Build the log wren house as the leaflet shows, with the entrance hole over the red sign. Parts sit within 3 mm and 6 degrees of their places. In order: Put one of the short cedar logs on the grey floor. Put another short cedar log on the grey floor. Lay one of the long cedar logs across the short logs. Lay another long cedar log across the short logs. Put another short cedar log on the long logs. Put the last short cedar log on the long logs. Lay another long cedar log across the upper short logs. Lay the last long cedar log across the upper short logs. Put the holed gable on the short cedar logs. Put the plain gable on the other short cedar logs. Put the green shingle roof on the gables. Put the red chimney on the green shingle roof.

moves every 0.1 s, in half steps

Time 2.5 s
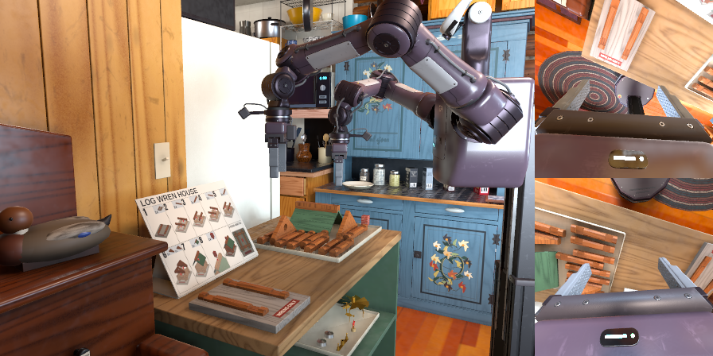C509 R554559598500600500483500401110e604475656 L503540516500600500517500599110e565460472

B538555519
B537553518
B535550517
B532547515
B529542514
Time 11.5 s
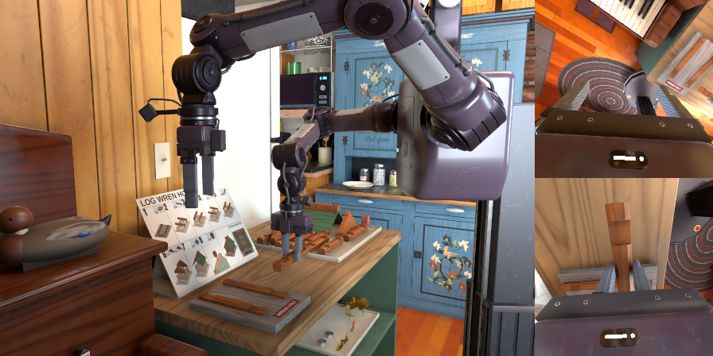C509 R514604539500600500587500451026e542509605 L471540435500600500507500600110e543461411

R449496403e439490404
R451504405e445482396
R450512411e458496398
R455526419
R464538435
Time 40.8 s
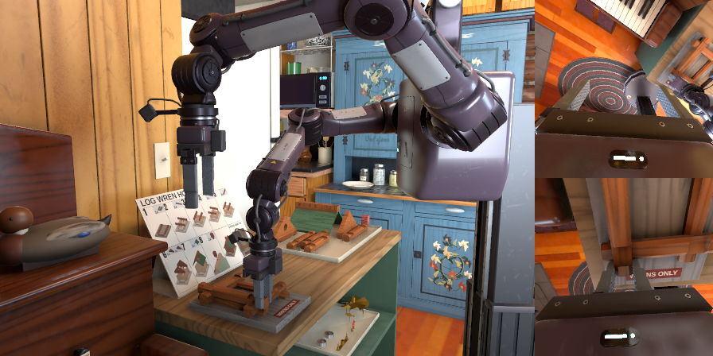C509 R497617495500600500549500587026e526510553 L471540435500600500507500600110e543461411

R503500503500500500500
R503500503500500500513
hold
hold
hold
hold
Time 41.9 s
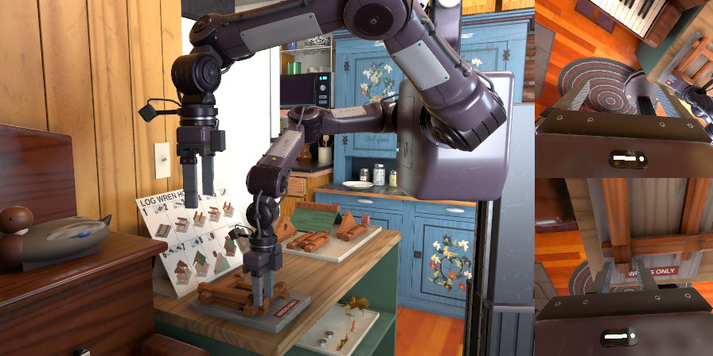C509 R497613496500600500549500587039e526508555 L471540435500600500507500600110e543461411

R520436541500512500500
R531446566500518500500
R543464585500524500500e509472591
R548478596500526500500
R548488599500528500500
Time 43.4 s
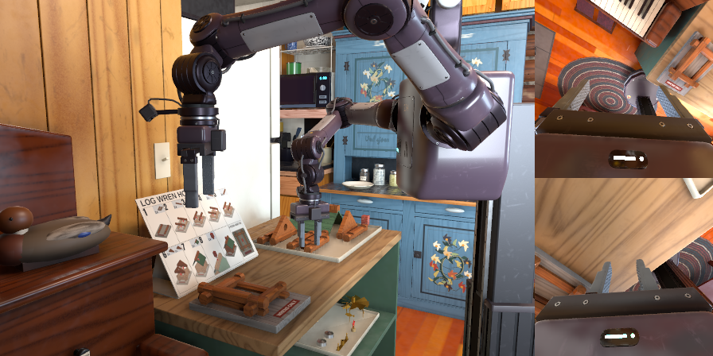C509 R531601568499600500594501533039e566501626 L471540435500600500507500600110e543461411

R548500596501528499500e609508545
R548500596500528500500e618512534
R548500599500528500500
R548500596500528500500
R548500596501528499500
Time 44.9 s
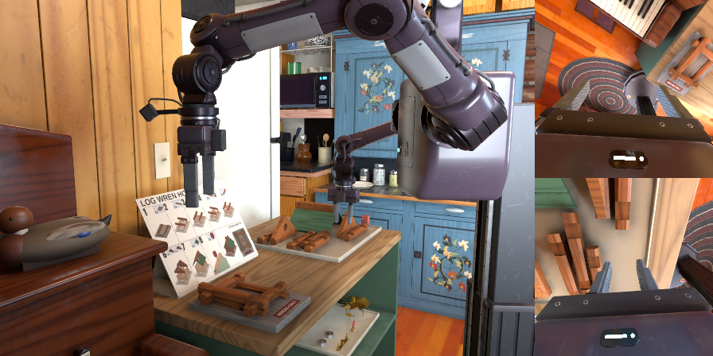C509 R570605648500600500589500455039e633505627 L471540436500600500507500600110e542461412

R533542562500518500500
R520542538503512500500
R512534516
R505518503
hold
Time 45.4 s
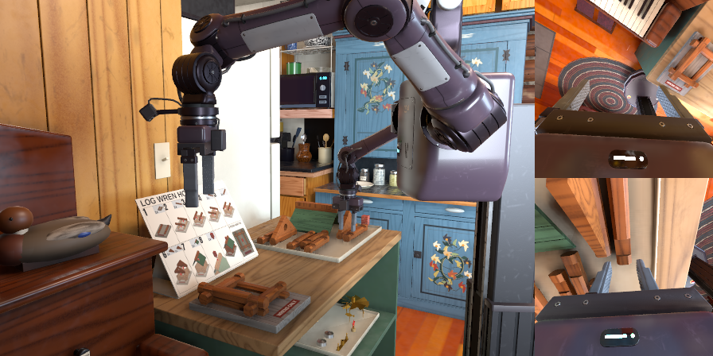C509 R574615658500600500585500447039e630506628 L471540436500600500507500600110e542462412

R502498496500502500500
hold
R501498499500500500500
R501500499
R500508497
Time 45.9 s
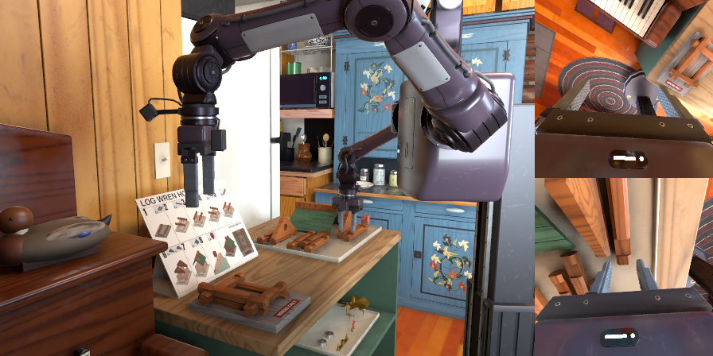C509 R574615658500600500584500447039e630506629 L471540436500600500507500600110e542462412

R499518496
R499530496
R500536497
R501528499
R501516499
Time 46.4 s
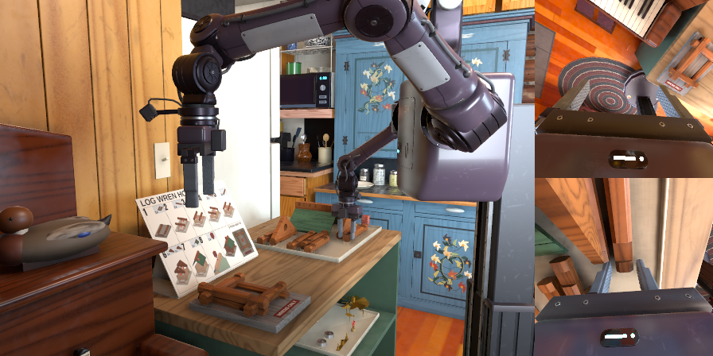C509 R574623658500600500585500447039e625506630 L471540436500600500507500600110e542462412

R503506497
hold
R503498497
R501498499500500500460
hold
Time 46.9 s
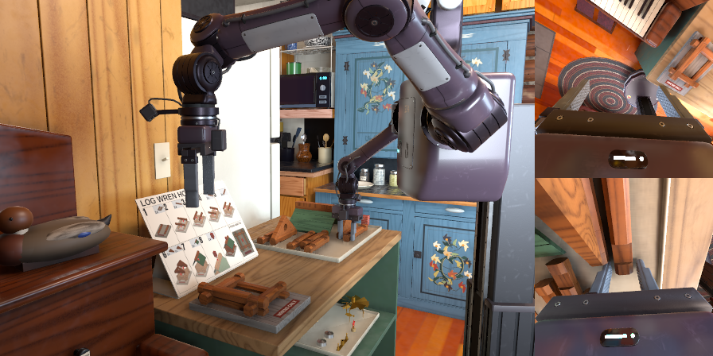C509 R574624658500600500585500447039e625506631 L471540435500600500507500600110e542462412

hold
hold
hold
hold
R501494499
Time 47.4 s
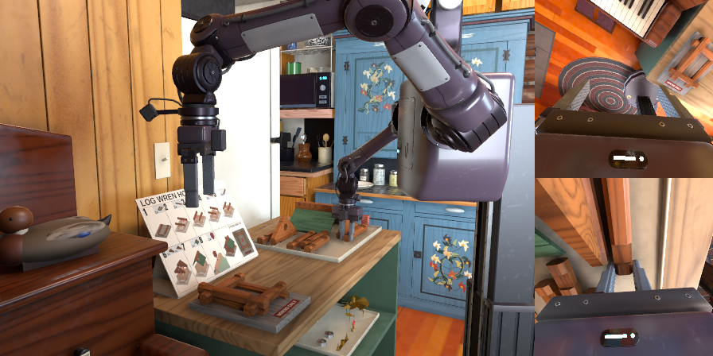C509 R574624658500600500585500447026e625506631 L471540436500600500507500600110e542462412

R501480499
R502462496
R500438494500498500500
R499418490
R494402481500494500500
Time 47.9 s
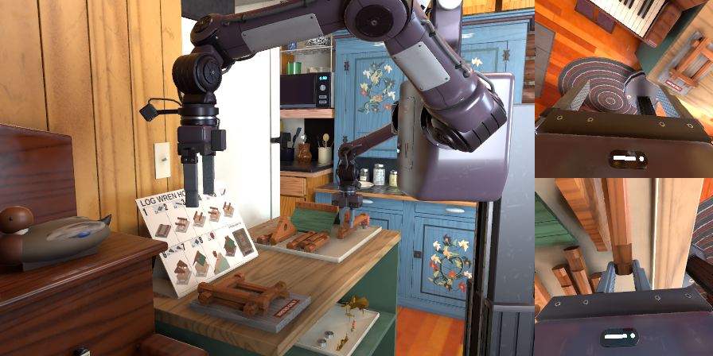C509 R574609657500600500585500448026e631505628 L471540436500600500507500600110e542462412

R489398470500490500500
R483404454500484500500e513474491
R474418437500480500500e496458498
R464438420500474500500e484452503
R460460407500468500500e474458507
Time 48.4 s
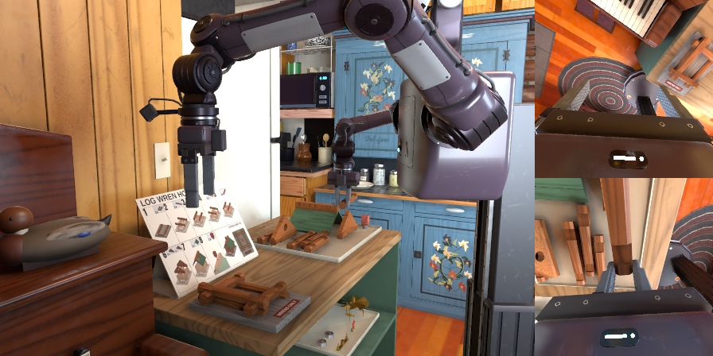C509 R566587641500600501594501465026e635496626 L471540435500600500507500600110e542461412

R458482401499466499500e459470515
R455496398499466499500e448474519
R458506398500468500500e442496522
R458510398500468500500e436522524
R457510400499466501500
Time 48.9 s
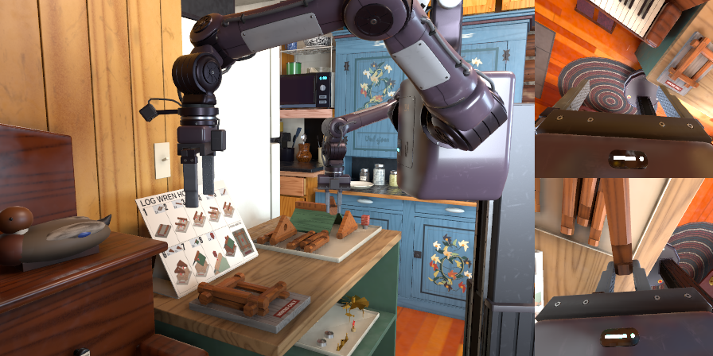C509 R554588613500600500600500496026e622492630 L471540435500600500507500600110e542461412

R459512400499466501500
R457510400500466500500
R458510401500468500500
R465508419501474501500
R473506436501478501500e424538498
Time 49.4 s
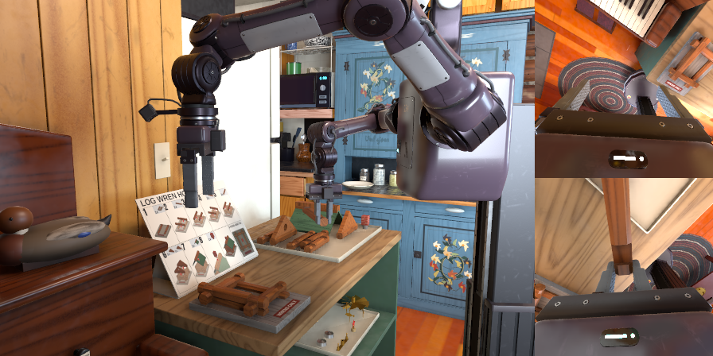C509 R543591589500600500597500525026e600506634 L471540435500600500507500600110e542461412

R478504445500480500500e428520494
R475504439500480500500e417510488
R468508422500474500500e397514477
R459510405500468500500e380512464
R457512400500466500500e373494450
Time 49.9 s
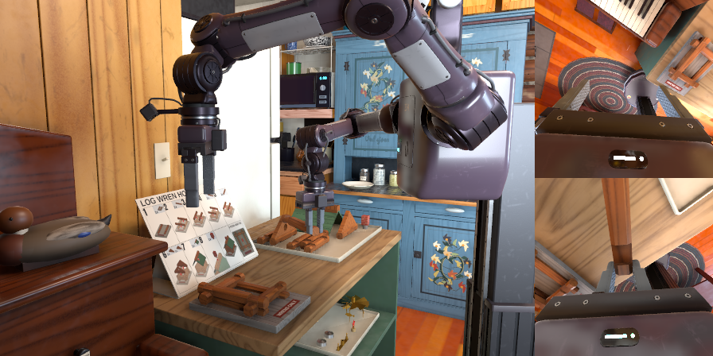C509 R533593568500600500588500548026e575511629 L471540435500600500507500600110e542461411

R457510400501466501500e376476439
R458508398500468503500e385468428
R460510397499468501500e392464414
R458512401500466500500e404464406
R458516404500466500500e418486401
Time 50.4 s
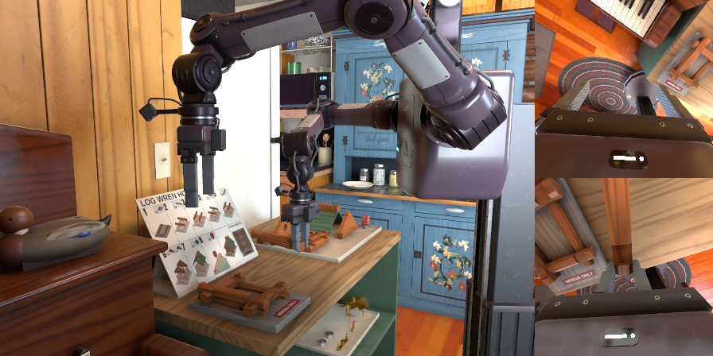C509 R521597541500600501568499573026e544502608 L471540435500600500507500600110e543461411

R459524405499468501500e435508405
R463534410499470501500
R468544424499474501500
R478550445499480501500
R489546470500490503500
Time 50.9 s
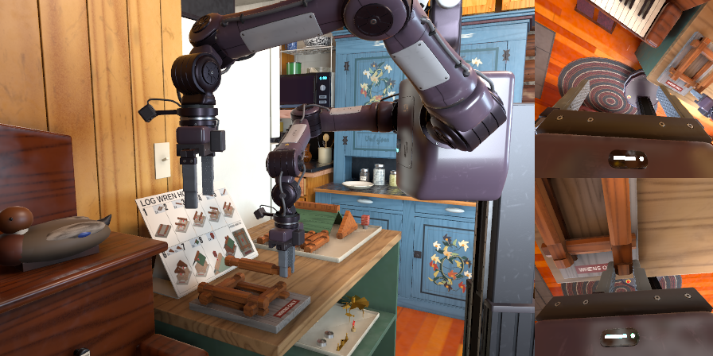C509 R511609520501600500549499587026e531507585 L471540435500600500507500600110e543461411

R496532490500496503500
R500514500
R503502503
hold
hold
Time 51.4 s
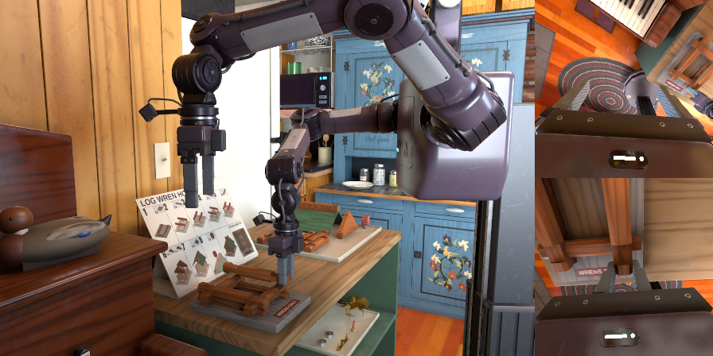C509 R511612519500600500548500588026e530510583 L471540435500600500507500600110e543461411

hold
hold
R501498501
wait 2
R500500506505500490500
R498502507508500482500
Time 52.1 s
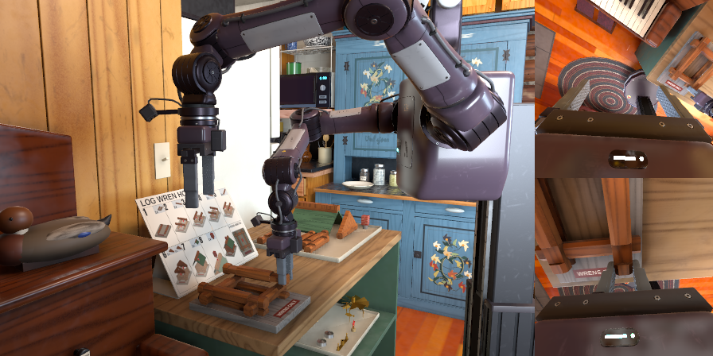C509 R511612520505600502548496588026e530510581 L471540435500600500507500600110e543461411

R498502504510500484500e490496461
R501500501506500489500
R504498496503500495500e493488474
R507498493e494486478
R506504498498500504500
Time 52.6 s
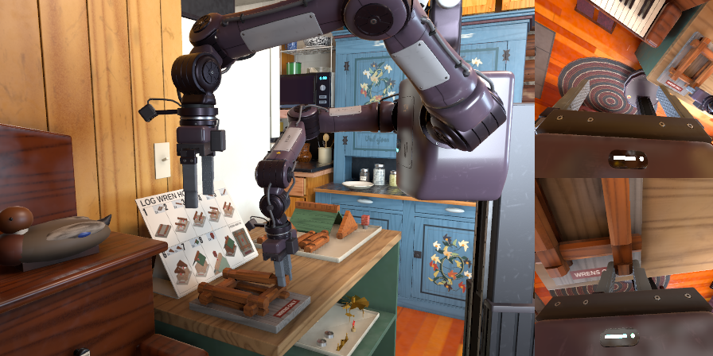C509 R511612519512599506547489587026e528508574 L471540435500600500507500600110e543461411

R503510500497500505500
R502510506497498505500
R501506510
R499504508500500503500
R500504503
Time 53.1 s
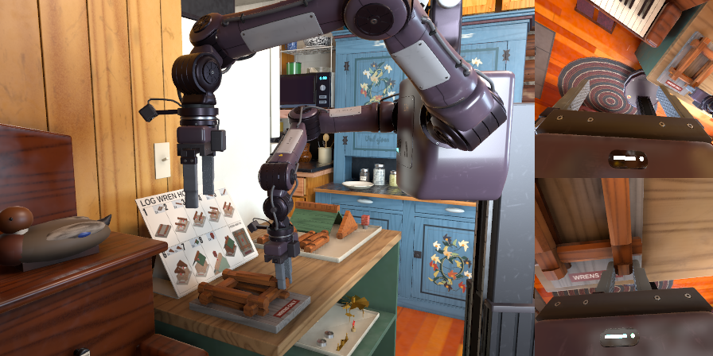C509 R511615520508600505547492588026e528508576 L471540435500600500507500600110e543461411

R501502499
R503502495500500503500
R503504495497500505500
R503504497495500507500e505514514
R503506503494500508500
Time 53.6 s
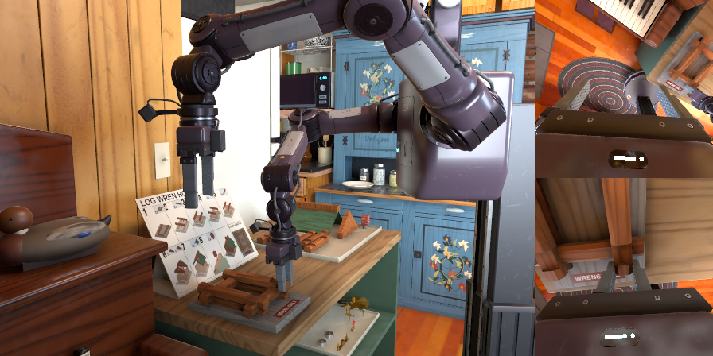C509 R511616519504600503548495587026e528510577 L471540435500600500507500600110e543461411

R501508504492500509500
hold
R501500504
hold
hold
hold
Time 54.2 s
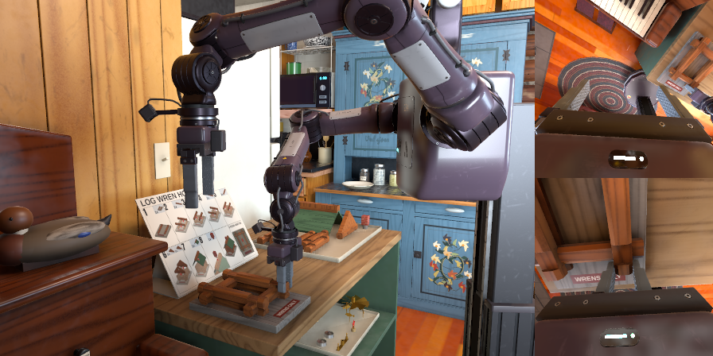C509 R510617519500600501548499588026e529511581 L471540435500600500507500600110e543461411

hold
R503500503
hold
hold
R503500503500500500514
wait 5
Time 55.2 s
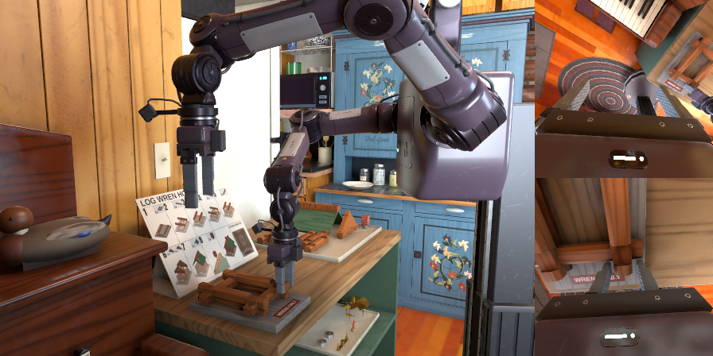C509 R510617520500600501548499588040e529511581 L471540435500600500507500600110e543461411

R501490501
R501474501
R502454511499504501500
R501438531500510500500
R498438561500518500493
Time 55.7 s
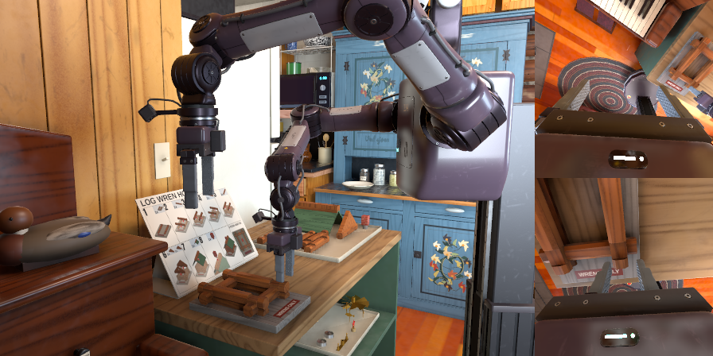C509 R510608522500600500551500586040e531506585 L471540435500600500507500600110e543461411

R493452586500526500500
R494468602499532499500e542478578
R493480607499534499500e546482574
R493488610500536500500
R493492610500536500500
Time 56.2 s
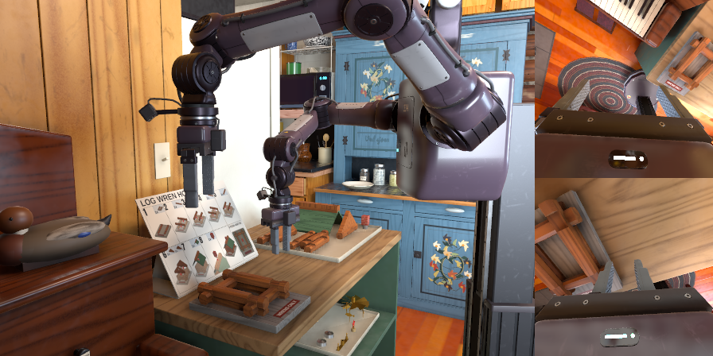C509 R508600549500600500574500567033e543501607 L471540435500600500507500600110e543461411

R492494609500534500500
R492496609501534501500
R493496610503534500500
R493496610501534499500e547496536
R492496609500536500500e542496530 Le495498510
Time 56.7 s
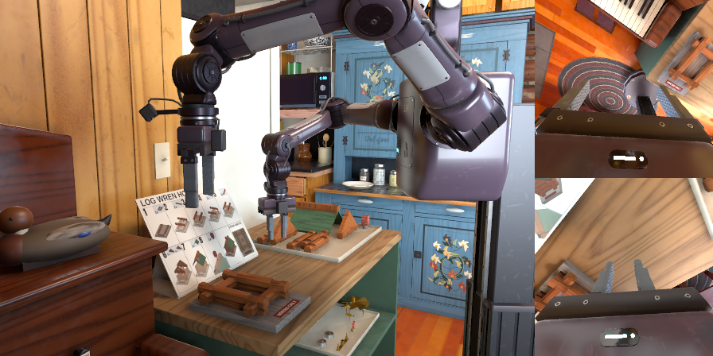C509 R505599579500600500592500539033e559501621 L471540435500600500507500600110e543462411

R491494607500536500500e538500525
R492496606501534501500e533500519
R493498607501534501500e525502513
R491494607500534500500
R492494606500534500500
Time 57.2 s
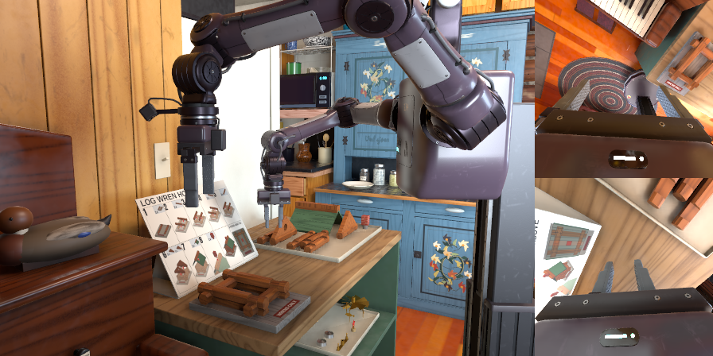C509 R502598609500600499600500507033e569501627 L471540435500600500507500600110e543460411

R493496607501536499500
R493494607503536500500
R492498606501534501500
R492500606501534501500
R492508606500534500500
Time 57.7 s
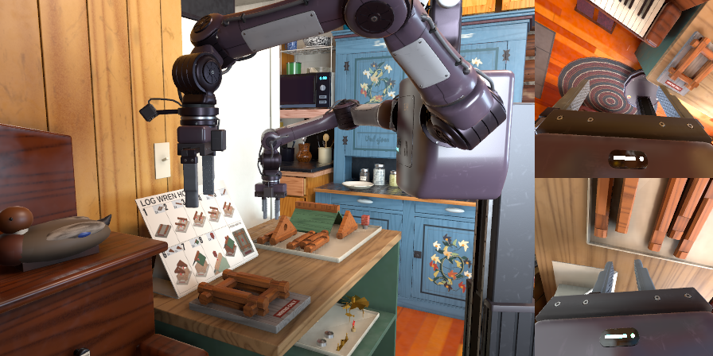C509 R500598639500600500596500474033e569502627 L471540436500600500507500600110e543460411

R492518603500534500500
R493534592503530500500
R495552573503524500500e424550444
R499554547501516501500
R497540521
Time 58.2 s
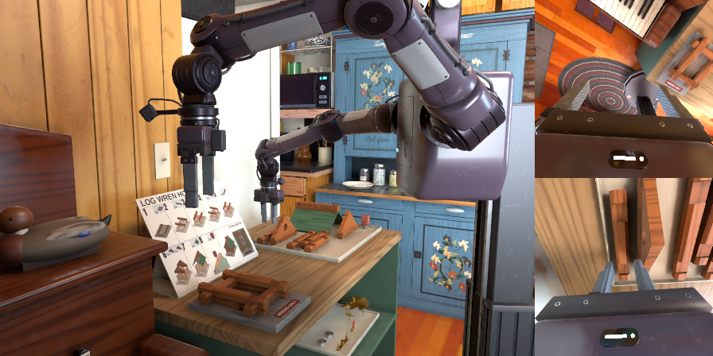C509 R498609662500600499587499450033e553513616 L471540436500600500507500600110e543461411

R502528506503502500500
hold
R506500495
hold
hold
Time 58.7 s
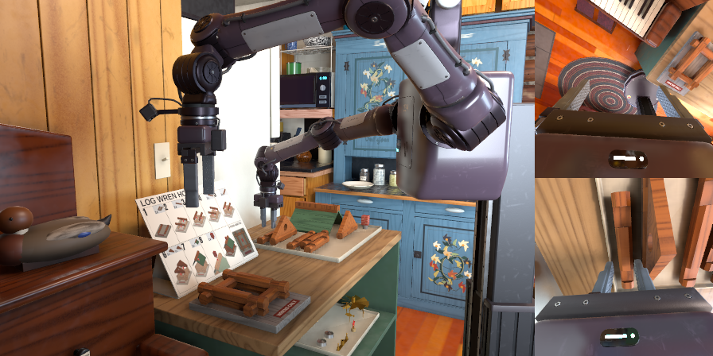C509 R498613663500600500586500450033e550518613 L471540435500600500507500600110e543461411

hold
R506500492
R506504489
R508508491
R506514492
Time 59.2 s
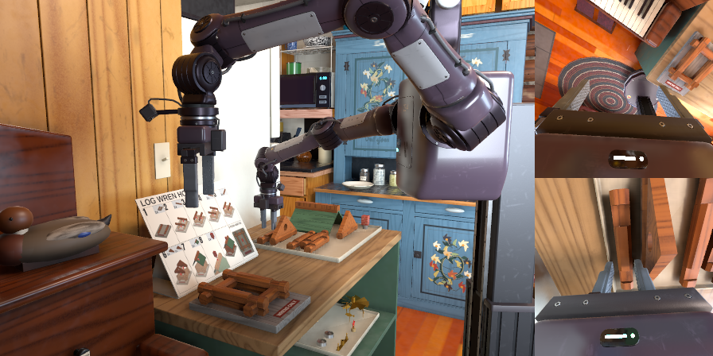C509 R498615663500600500586500450033e551518613 L471540436500600500507500600110e543461411

R505530493
R506544495
R504536496
R504520496
R506506495500500503500
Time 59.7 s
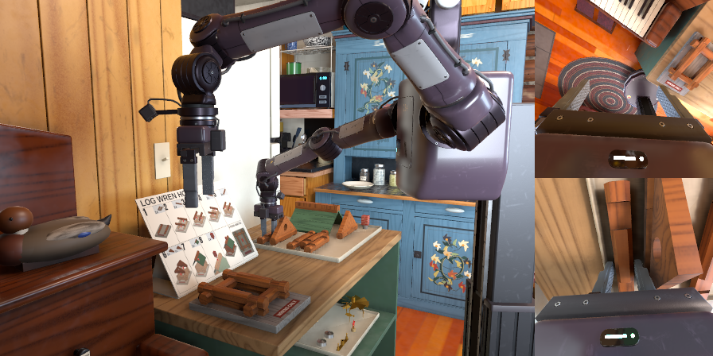C509 R498624662501600500586500450033e549527608 L471540436500600500507500600110e543461411

hold
hold
R504496496500502500467
hold
hold
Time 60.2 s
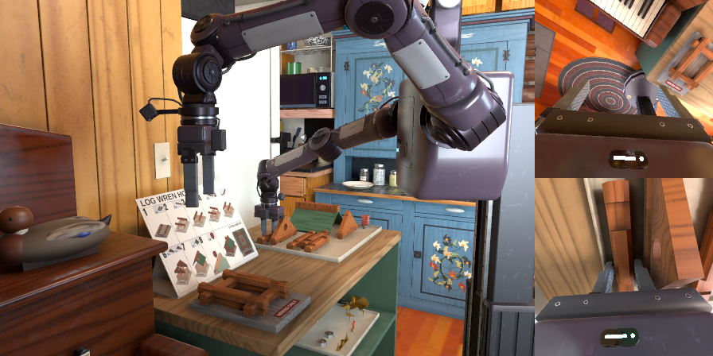C509 R498624662500600500586500449033e549527608 L471540436500600500507500600110e543461411

hold
hold
hold
R506492495
R506478495
